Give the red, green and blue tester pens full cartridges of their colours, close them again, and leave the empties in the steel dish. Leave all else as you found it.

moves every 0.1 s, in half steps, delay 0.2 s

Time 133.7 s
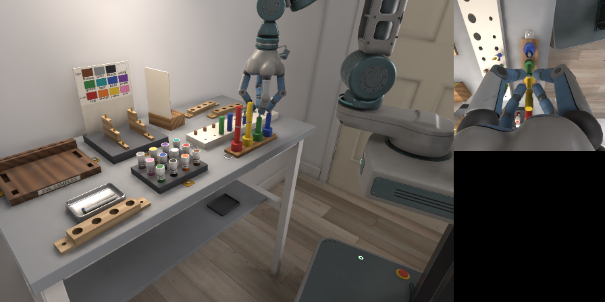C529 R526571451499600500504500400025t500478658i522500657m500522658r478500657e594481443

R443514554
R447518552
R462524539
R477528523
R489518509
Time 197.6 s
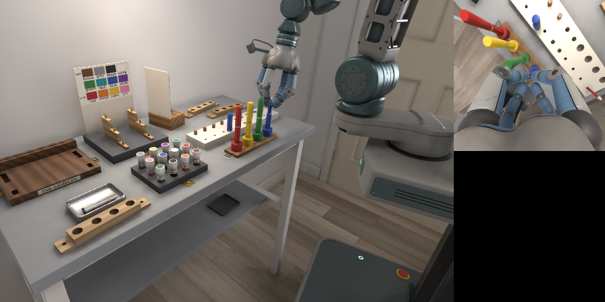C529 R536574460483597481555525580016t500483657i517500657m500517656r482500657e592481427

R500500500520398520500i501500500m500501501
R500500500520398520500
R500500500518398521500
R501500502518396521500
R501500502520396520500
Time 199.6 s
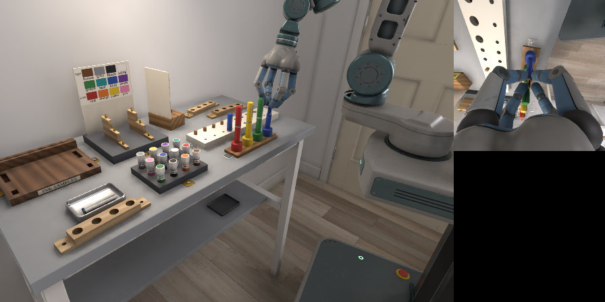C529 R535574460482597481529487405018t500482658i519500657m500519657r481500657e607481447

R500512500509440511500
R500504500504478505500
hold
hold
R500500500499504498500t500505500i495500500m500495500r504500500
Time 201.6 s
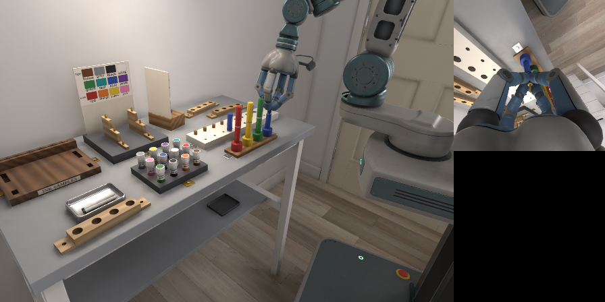C529 R536576460482597481442474423007t500488657i513500657m500514658r487500656e603481442

R500500500480600480500
R500500500480602480500
R500500500480602480500
R500500500480602480500t500511494i482501489m501480488r513501493
R500500500480602480500
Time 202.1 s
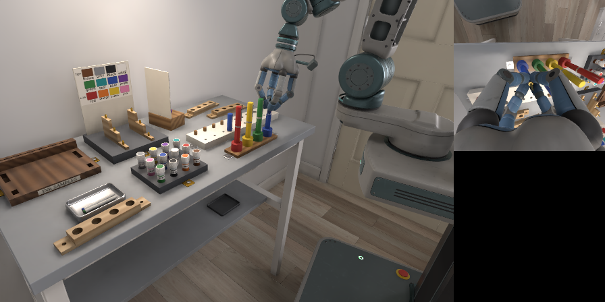C529 R536576460482597482402484508006t500489657i513500658m500514658r488500656e600481437

R500500500480602480500
R500500500480602480500i481501488m501481489r512501493
R500500500480602480500
R499500498480602480500
R499500498480602480500i481501489m501482489r512501494
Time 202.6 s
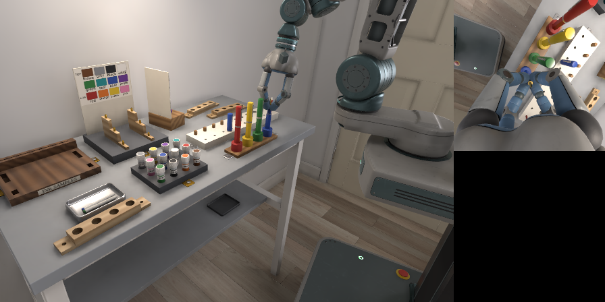C529 R536576460483597481451508587006t500488657i513500658m500513657r488500656e595481432

R500500500482602479500i482501489m501482489r512501494
R500500500482602479500i482501489m501482490r512501494
R500500500481602482500i482501489m502482490r513501493
R502500499481602482500i482501489m502483490r513501493
R501500497480602480500m502483490r513501493
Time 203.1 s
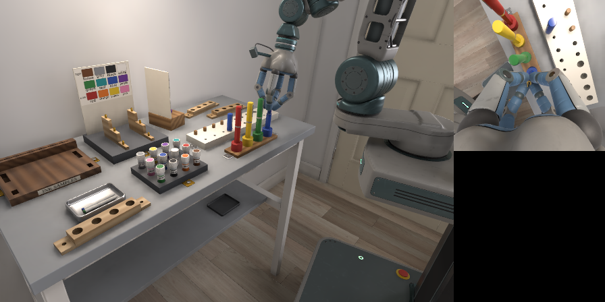C529 R535576460483597481545524586006t500487657i513500657m500513656r487500656e591481428

R499500498481594482500i483501490m502483491r513501493
R500500500489558490500i483501490m502483490
Ri483501490m502483490r514501492
R500500500500504500500m502483490
R499500498500500500500m502483491
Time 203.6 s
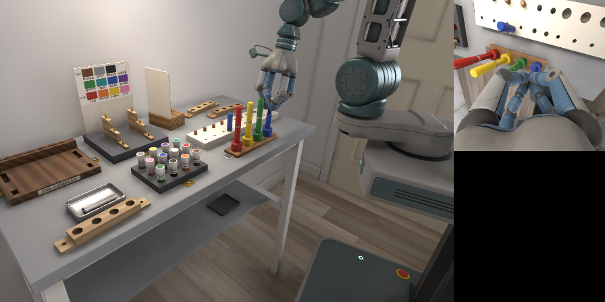C529 R536576460482597481596522520006t500487657i512500657m500513656r487500657e589481425

Rm502483491
Rt500509495i487500493m501487493r511500494
R500500500500498500500t500503498i496500498m500495498r504500498
R500498500501492502500t500499500i501500500m500501500r499500500
R500494500504474505500t500497500i503500500m500503500r497500500
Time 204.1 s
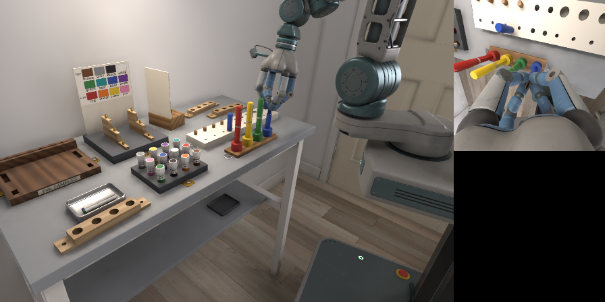C529 R536576460482597481596521519007t500487657i512500657m500513657r486500657e589481425

R500490500509452509500t500496500i504500500m500504500r496500500
R500490500513428514500
R500492500517408519500t500497500r499500500
R501494502518398521500i502500500
R501498502518396521500m500501500r499500500
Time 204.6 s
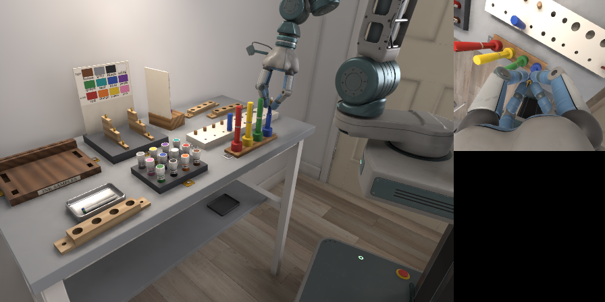C529 R536575460483597481582525552015t500483658i516500657m500517657r482500657e590481425

R500500500518398521500
R500500500520398520500
R500500500520398520500
R500500500520398520500
R500500500520396520500
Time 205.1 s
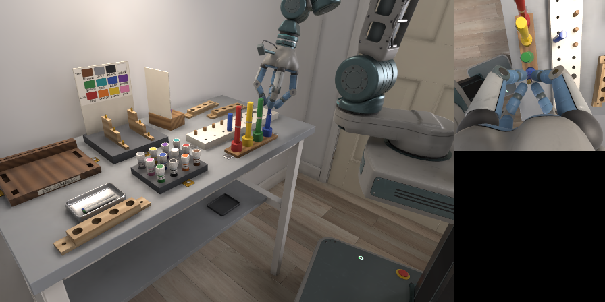C529 R536574460482597481488517598018t500481658i518500657m500518657r481500657e595481429

R500500500517396519500
R500500500517398519500
R501500502520398520500
R500500500520396520500r500500501
R500500500518396521500
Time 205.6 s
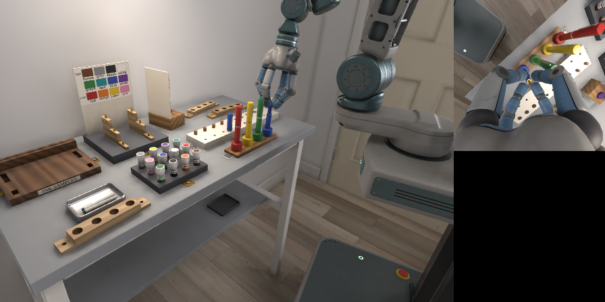C529 R535574460483597481416495554019t500481658i518500657m500518657r481500657e598481434

R498500501518398521500
R500500500520398520500
R500500500520398520500
R501498502520398520500
R501498502518396521500
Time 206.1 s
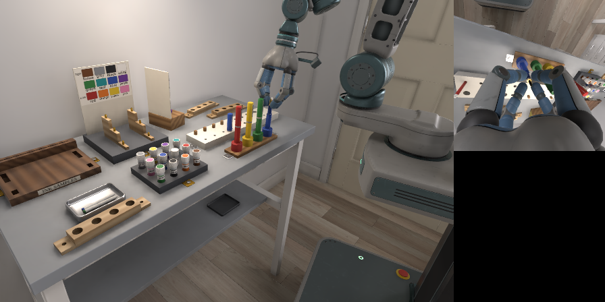C529 R535574460482597481412476459019t500481658i518500657m500518657r481500658e602481439

R500500500518396521500
R500500500520398520500
R500500500520398520500e508500512
R499500498518398521500
R500502500518398521500
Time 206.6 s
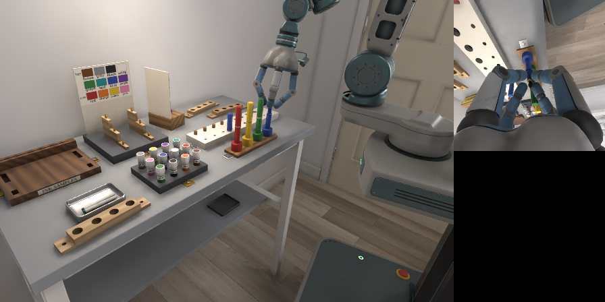C529 R535574460482597481500481402019t500481658i518500657m500518657r481500658e606481446

R503508501520396520500
R500514500520404520500
R498512501512440512500
R500504500
hold
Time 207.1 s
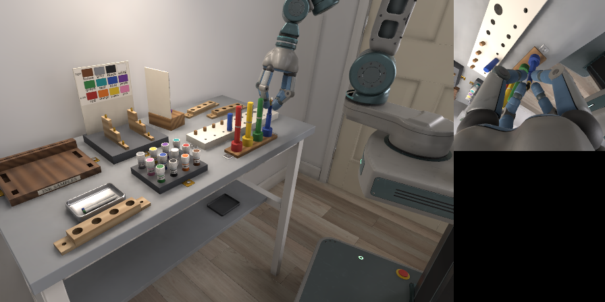C529 R535576460482597481576501435019t500481658i518500657m500518657r481500658e607481450

hold
Rt500505500i496500501m500496501r506500500
R500500500497504499500
R500500500497506499500t500506499i495500500m500495500r506500499
R500500500499510498500t500506500i494500500m500494500r506500500
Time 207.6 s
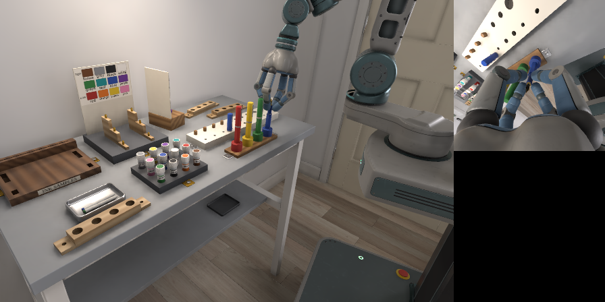C529 R535576460482597481582504443017t500482658i518500657m500518657r482500658e607481451

R500500500496530495500t500501500i498500499m500498499r502500499
R500500500489554490500t500505496i490500494m500489494r511500494
R500500500485576485500t500511492i481500488m500481488r520500488
R500500500483594481500t500515491i476500485m500475484r525500484
R500498500482600479500
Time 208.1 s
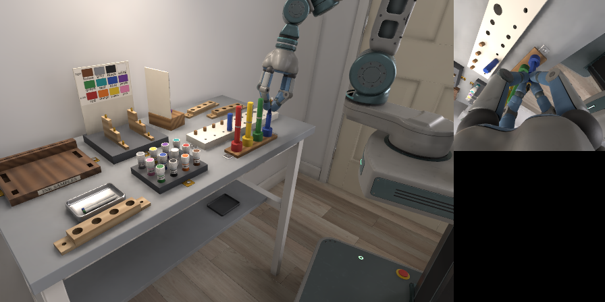C529 R535576460482596481566497425008t500487658i514500658m500514658r486500658e606481450

R500498500482602479500m500477485
R500498500480602480500
R500498500481602482500t500513493e488500473
R500498500480602480500
R501498497480602480500
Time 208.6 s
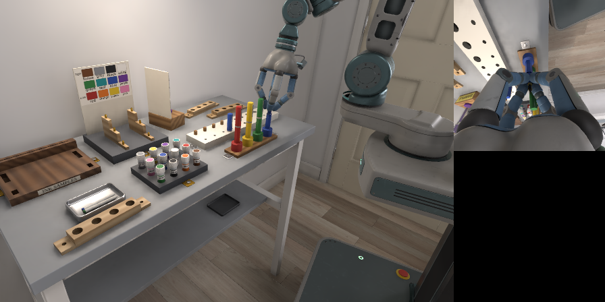C529 R535577460482597481478477405006t500488656i513500657m500513657r488500657e604481445

R500498500480602480500
R499498498480602480500
R499498498480600480500
R500498500480600480500m500476485r522500487
R500500500480602480500
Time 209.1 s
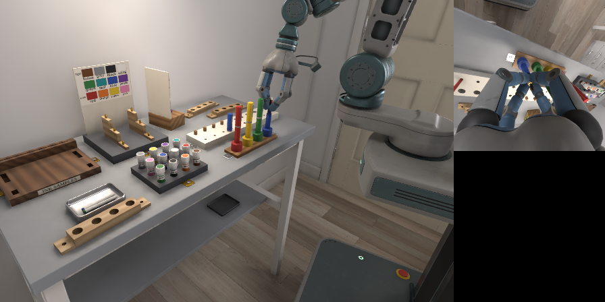C529 R535577460482597482407477470006t500488656i513500657m500513657r488500657e601481438

R500500500480602480500
R501498497480602480500i475500484r521500487
R499498498480602480500
R500500500480602480500
R500500500481602482500
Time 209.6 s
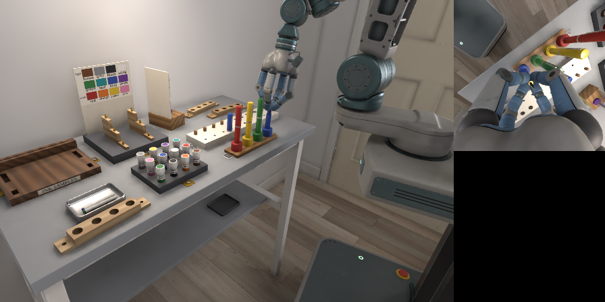C529 R536577460483597482422498562006t500488656i514500658m500513657r489500656e597481433

R500500500481602482500
R500500500480602480500
R500500500480602480500m501478486r520500488
R499500498480602480500
R499500498481602482500m501479487
